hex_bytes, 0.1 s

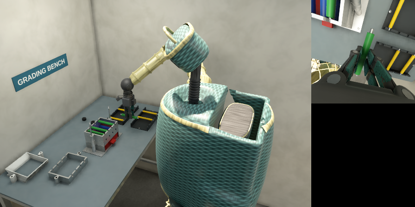R -188 936 1478, 0 100 0, 38 0 92, 17. Base. Camera 1084, 0 50 87, 100 1 0

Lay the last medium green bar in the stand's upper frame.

8866F57BE7F9800800E69800800800
